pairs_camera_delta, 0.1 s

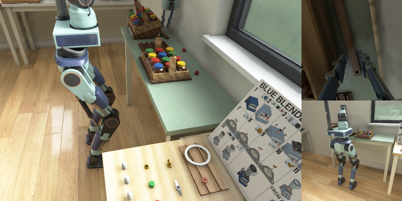R 111 -569 1617, -15 74 66, 95 -9 31, 32. Base. Camera 1395, 4 -80 -60

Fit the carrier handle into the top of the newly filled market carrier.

position x=-1 y=+0 z=+0 rotation rx=+0.1 ry=+0.1 rz=+0.0 | base forward=+0 left=+0 turn_left=+0.0
